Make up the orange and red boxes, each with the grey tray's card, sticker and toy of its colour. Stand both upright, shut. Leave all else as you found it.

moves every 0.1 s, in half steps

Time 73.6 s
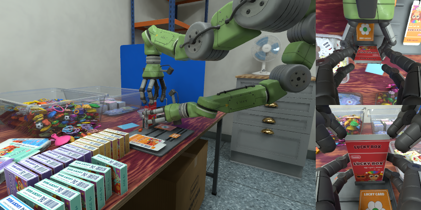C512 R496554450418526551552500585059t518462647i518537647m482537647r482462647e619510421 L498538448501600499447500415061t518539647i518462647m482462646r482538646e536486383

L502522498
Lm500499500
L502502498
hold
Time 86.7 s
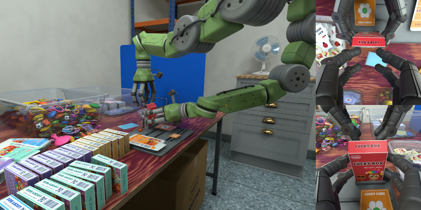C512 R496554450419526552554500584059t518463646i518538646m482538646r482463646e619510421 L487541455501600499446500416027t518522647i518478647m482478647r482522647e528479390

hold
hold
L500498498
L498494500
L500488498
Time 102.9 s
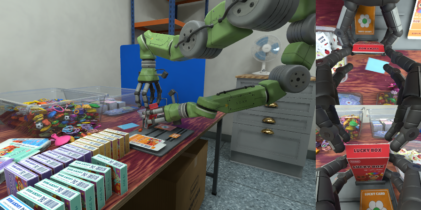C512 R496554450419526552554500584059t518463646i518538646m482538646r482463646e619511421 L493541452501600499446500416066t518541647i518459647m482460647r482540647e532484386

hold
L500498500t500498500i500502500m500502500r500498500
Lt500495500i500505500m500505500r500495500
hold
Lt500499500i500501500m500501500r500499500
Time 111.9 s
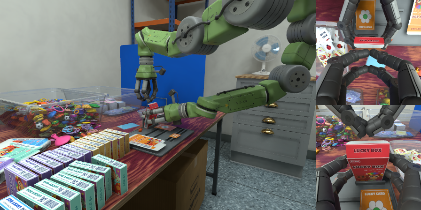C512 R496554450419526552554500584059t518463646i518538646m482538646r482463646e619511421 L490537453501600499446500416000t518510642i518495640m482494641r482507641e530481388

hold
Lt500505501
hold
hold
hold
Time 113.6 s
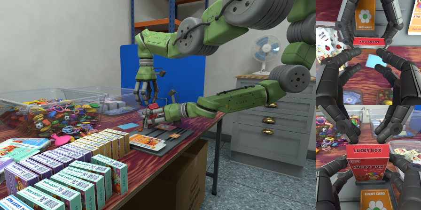C512 R496554450419526552554500584059t518463646i518537646m482538646r482463646e619511421 L490539453501600499446500416027t518522647i518478647m482479646r482522646e530481388

L502500498
L502502498
hold
hold
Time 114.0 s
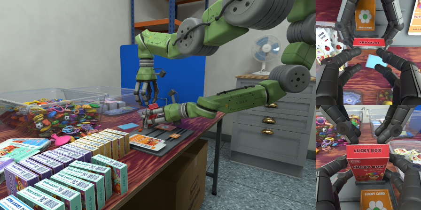C512 R496554450419526552554500584059t518463646i518537646m482538646r482463646e619511421 L490540453501600499446500416027t518522647i518478647m482479646r482522646e531482388

hold
hold
L502498498
hold
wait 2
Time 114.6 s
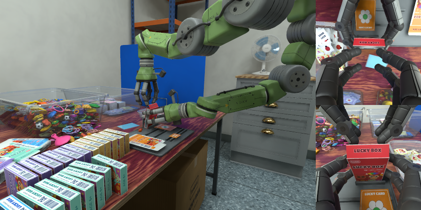C512 R496554450419526552554500584059t518463646i518537646m482538646r482463646e619511421 L491539453501600499446500416027t518522647i518478647m482479646r482522646e531482388

L502500498
hold
hold
hold
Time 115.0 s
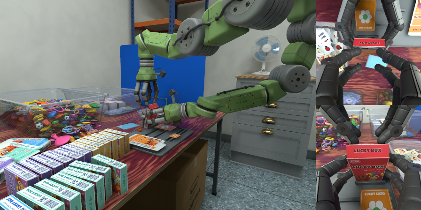C512 R496554450419526552554500584059t518463646i518537646m482538646r482463646e619511421 L491540453501600499446500416027t518522647i518478647m482479646r482522646e531482388

L498494500
L498488500
L506482494
L516480488
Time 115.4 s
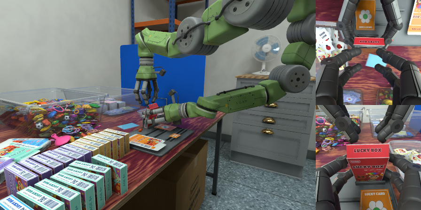C512 R496554450419526552554500584059t518463646i518538646m482538646r482463646e619511421 L491538453501600500446500416027t518522647i518478647m482479646r482522646e531481388

L522490485
L522502485
L514510490
L504514496
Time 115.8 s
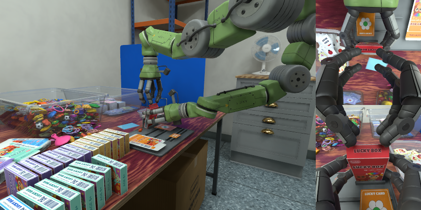C512 R496554450419526552554500584059t518463646i518537646m482538646r482463646e619511421 L495537451501600500446500416027t518522647i518478647m482479646r482522646e534483385

L498514500
L496508502
L496504500
L496502500
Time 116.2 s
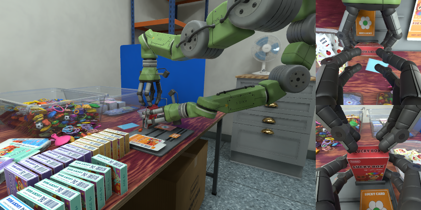C512 R496554450419526552554500584059t518463646i518538646m482538646r482463646e619511421 L494540451501600499446500416027t518522647i518478647m482479646r482522646e533484386

hold
hold
L502500498
hold
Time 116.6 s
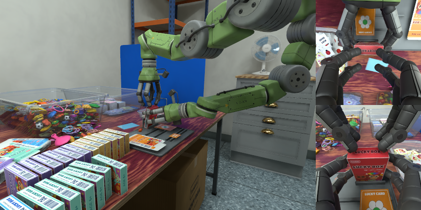C512 R496554450419526552554500584059t518463646i518537646m482538646r482463646e619511421 L494540451501600499446500416027t518522647i518478647m482479646r482522646e533484386

hold
hold
L500500498
L498502500
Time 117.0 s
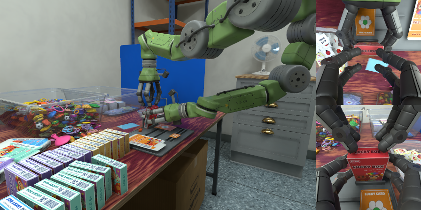C512 R496554450419526552554500584059t518463646i518537646m482538646r482463646e619511421 L494540451501600499446500416027t518522647i518478647m482479646r482522646e533484386

hold
L498500500
L500500500
L500502500
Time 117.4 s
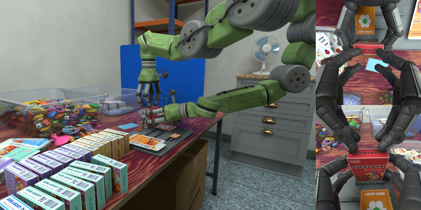C512 R496554450419526552554500584059t518463646i518538646m482538646r482463646e619511421 L493541452501600499446500416027t518522647i518478647m482479646r482522646e532483386

hold
L500500498
hold
Li500499500
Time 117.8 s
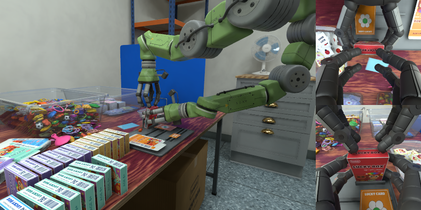C512 R496554450419526552554500584059t518463646i518538646m482538646r482463646e619511421 L493541452501600499446500416027t518522646i518479646m482479646r482522646e532483386

hold
hold
hold
L502496498i500499501
L504490498
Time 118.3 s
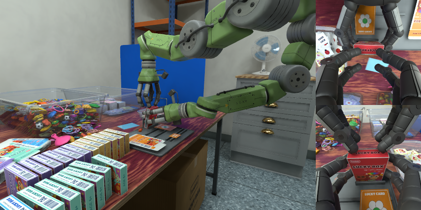C512 R496554450419526552554500584059t518463646i518538646m482538646r482463646e619511421 L493541452501600499446500416028t518522646i518478646m482479646r482522646e532483386

L506484496
L506484494
L506486494
L504488496
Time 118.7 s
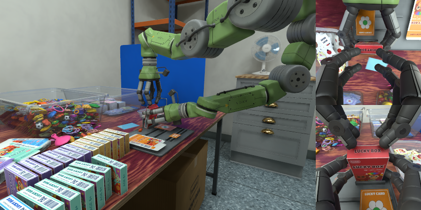C512 R496554450419526552554500584059t518463646i518538646m482538646r482463646e619511421 L494538451501600500446500416029t518522646i518477647m482479646r482522646e533483385

Li500501499
hold
hold
hold
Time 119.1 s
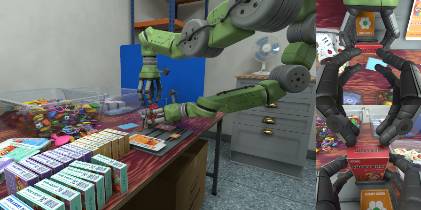C512 R496554450419526552554500584059t518463646i518538646m482538646r482463646e619511421 L494537451501600499446500416028t518522646i518478646m482479646r482522646e533483385

hold
hold
L502496498t500506500i500494500m500494500r500506500
L502494498502500502500t500511500i500488500m500488500r500512500
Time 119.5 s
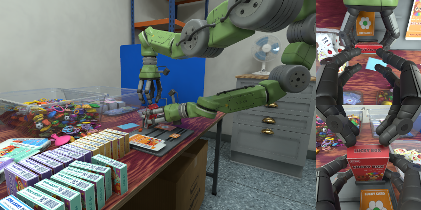C512 R496554450419526552554500584059t518463646i518538646m482538646r482463646e619511421 L494537451501600499446500416029t518523647i518477646m482478646r482523647e533483385

Lt500516500i500484500m500483500r500516500
Lt500514500i500485500m500485500r500515500
hold
hold
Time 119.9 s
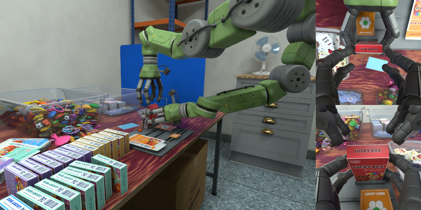C512 R496554450419526552554500584059t518463646i518538646m482538646r482463646e619511421 L494537451500600500446500416063t518540647i518461646m482461647r482539647e534483385

hold
hold
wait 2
L498504500
L496510502
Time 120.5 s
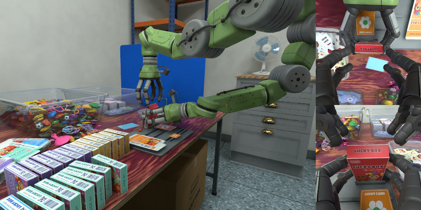C512 R496554450419526552554500584059t518463646i518538646m482538646r482463646e619511421 L494538451500600500446500416066t518541647i518459646m482459646r482541647e533483385

L496512502
L496512502
L496510500
L498506500
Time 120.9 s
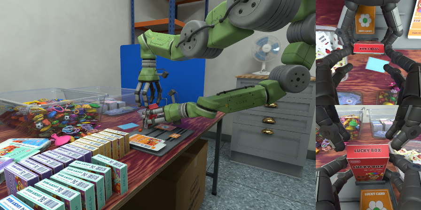C512 R496554450419526552554500584059t518463646i518538646m482538646r482463646e619511421 L493540452500600500446500416066t518541647i518459646m482459646r482541647e533484386

hold
L502500498
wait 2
L500500500t500497500i500503500m500503500r500497500
L500502500t500498500
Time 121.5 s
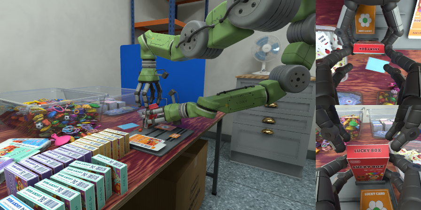C512 R496554450419526552554500584059t518463646i518538646m482538646r482463646e619511421 L493541452500600500446500416065t518541647i518459646m482460646r482541647e533484386

Lt500497500i500504500m500504500r500496500
Lt500497500i500503500m500503500r500497500
Lt500497500i500504500m500504500r500496500
Lt500497500
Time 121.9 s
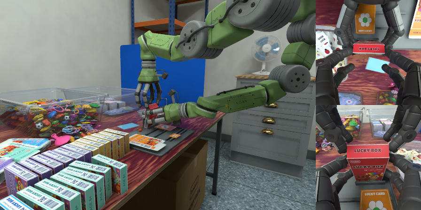C512 R496554450419526552554500584059t518463646i518538646m482538646r482463646e619511421 L493541452500600500446500416058t518538647i518463646m482464647r482537647e533484386

Lt500497500i500504500m500504500r500496500
Lt500496500i500504500
Lm500503500
Li500503500m500501500
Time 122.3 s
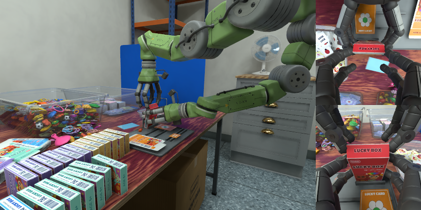C512 R496554450419526552554500584059t518463646i518538646m482538646r482463646e619511421 L493541452500600500446500416056t518536647i518464647m482467647r482533647e533484386

Lt500498500
Li500502500m500499500r500501500
L502498498
L504496496500500502500
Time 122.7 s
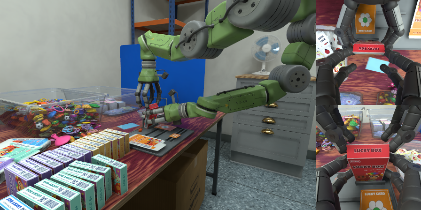C512 R496554450419526552554500584059t518463646i518537646m482538646r482463646e619511421 L493541452500600500446500416056t518536647i518464647m482467647r482533647e533484386

L506496494502500504500i500502500m500499500
L508496494504500506500
L510494492504500506500t500499500i500501500m500499500r500501500
L510494492504500506500
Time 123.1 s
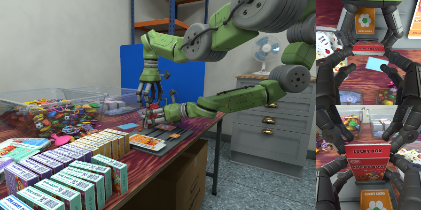C512 R496554450419526552554500584059t518463646i518537646m482538646r482463646e619511421 L494540451496600502446500416056t518536647i518464647m482466647r482534647e535486383

L510496492504500506500
L510496494504500506500
L510498492504500508500
L510498492504500508500
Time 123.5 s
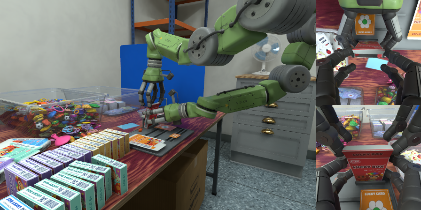C512 R496554450419526552554500584059t518463646i518537646m482538646r482463646e619511421 L496540450491599505446500416056t518536647i518464647m482466647r482534647e538489380

L510500492504500506500
L508502494504500506500
L508502496t500498500i500502500r500499500
L504500496502500502500
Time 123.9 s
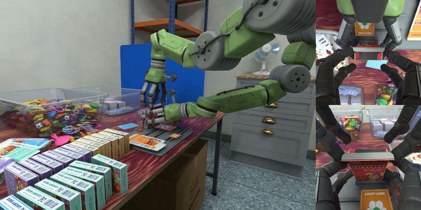C512 R496554450419526552554500584059t518463646i518537646m482538646r482463646e619511421 L497540449487599508446499416055t518536647i518464647m482466647r482534647e541492377

L502498498
hold
hold
hold
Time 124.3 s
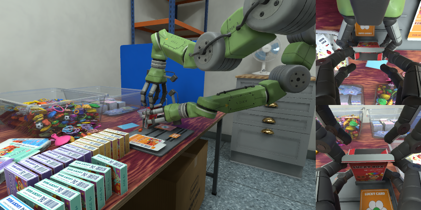C512 R496554450419526552554500584059t518463646i518537646m482538646r482463646e619511421 L497540449487599508446500416054t518535647i518465647m482466647r482534647e541492377

hold
hold
hold
L498498502498514502500
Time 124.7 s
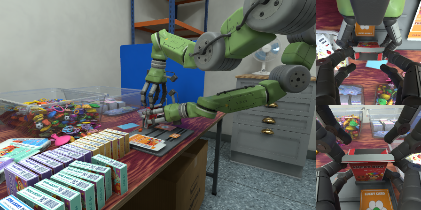C512 R496554450419526552554500584059t518463646i518537646m482538646r482463646e619511421 L497540449487599508446500416054t518535647i518465647m482466647r482534647e541492377

L496498506498528504500
L496496510496534504500t500498500i500502500m500501500r500499500
L498496512496532504500t500502500i500499500m500498500r500502500
L504496514500518500500
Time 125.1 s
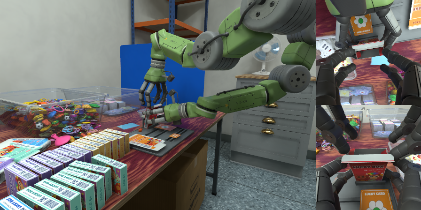C512 R496554450419526552554500584059t518463646i518537646m482538646r482463646e619511421 L496539451486599508429496430052t518534647i518466647m482466647r482534647e540491379

L506496508
L504498502
hold
hold
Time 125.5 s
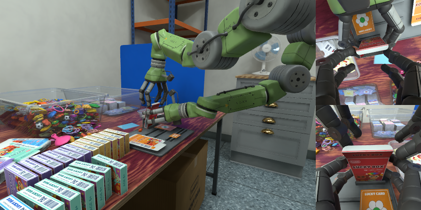C512 R496554450419526552554500584059t518463646i518537646m482538646r482463646e619511421 L497539452487599509428497431055t518536647i518465647m482465647r482535647e540491379

hold
L502498500502498498500
L506496514506486492500
L507496528512474486500
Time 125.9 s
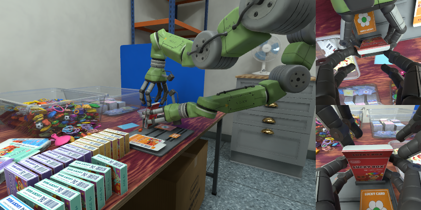C512 R496554450419526552554500584059t518463646i518537646m482538646r482463646e619511421 L498539454489599511430500428056t518536647i518465647m482465647r482535647e540490380

L505500530514470484500
L505506524514474484500
L502504512
L502500502504494498500
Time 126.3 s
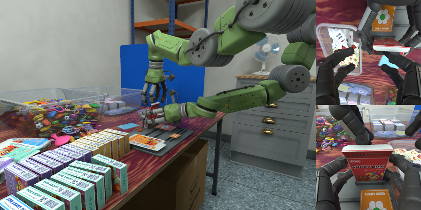C512 R496554450419526552554500584059t518463646i518537646m482538646r482463646e619511421 L499540459496598518444513418056t518536647i518465647m482465647r482535647e538489381

hold
L502498498500500500500
hold
hold
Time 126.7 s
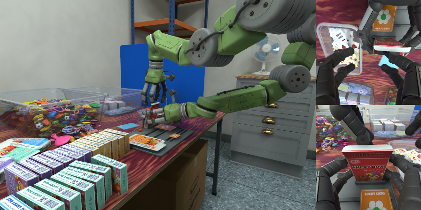C512 R496554450419526552554500584059t518463646i518537646m482538646r482463646e619511421 L499540459496598518445513417056t518536647i518465647m482465647r482535647e538489381

L500502498512502492500
L498504498522504485500
L498506498526504483500
L500506498524504485500
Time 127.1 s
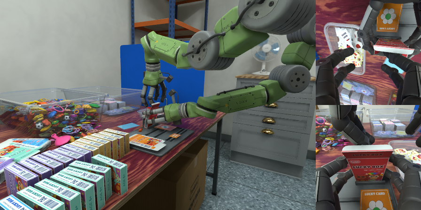C512 R496554450419526552554500584059t518463646i518537646m482538646r482463646e619511421 L499541460505595530445528421056t518536647i518465647m482464647r482535647e537492376

L500508498520504489500
L502506502518502490500
L502506502
L504504504504500498500
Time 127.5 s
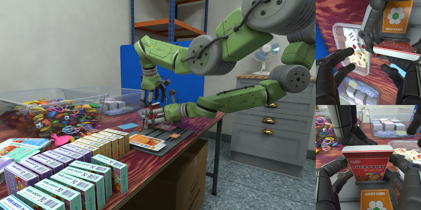C512 R496554450419526552554500584059t518463646i518537646m482538646r482463646e619511421 L499542460512590541446541426056t518536647i518465647m482464647r482535647e536495372

hold
L502500500
hold
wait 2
L502496500
